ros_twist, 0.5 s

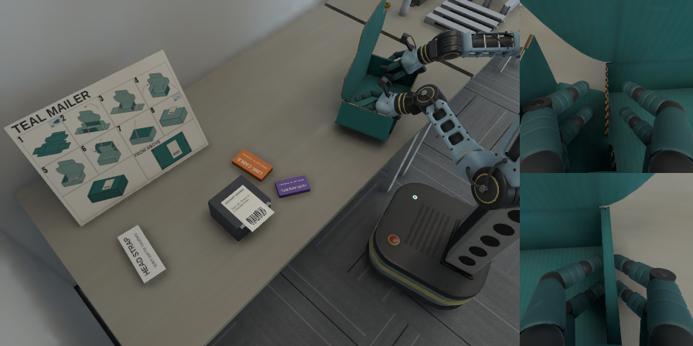R 435 -140 790, 70 2 -71, 4 -100 1, 6, tips 19 -10 128, 19 12 129, -19 13 129, -19 -8 128. L 431 107 811, 82 1 -57, 1 -100 0, 36, tips 19 25 131, 19 -28 131, -19 -25 131, -19 25 131. Base. Camera 221 946 1619, 33 -48 -81, -83 -56 -1

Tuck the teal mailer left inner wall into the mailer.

right_twist: {linear: {x: 0.000, y: 0.000, z: 0.000}, angular: {x: 0.00, y: 0.00, z: 0.00}}
right_gripper: {position: 0.000}
right_thumb: {thumb_x: 0.000, thumb_y: 0.000, thumb_z: 0.000}
right_index: {index_x: 0.000, index_y: 0.000, index_z: 0.000}
right_middle: {middle_x: 0.000, middle_y: 0.000, middle_z: 0.000}
right_ring: {ring_x: 0.000, ring_y: 0.000, ring_z: 0.000}
left_twist: {linear: {x: -0.023, y: 0.003, z: 0.123}, angular: {x: -0.02, y: 0.02, z: -0.01}}
left_gripper: {position: 0.036}
left_thumb: {thumb_x: 0.000, thumb_y: 0.000, thumb_z: 0.000}
left_index: {index_x: 0.000, index_y: 0.002, index_z: 0.002}
left_middle: {middle_x: 0.000, middle_y: 0.000, middle_z: 0.000}
left_ring: {ring_x: 0.000, ring_y: 0.000, ring_z: 0.000}
cmd_vel: {linear: {x: 0.000, y: 0.000}, angular: {z: 0.000}}
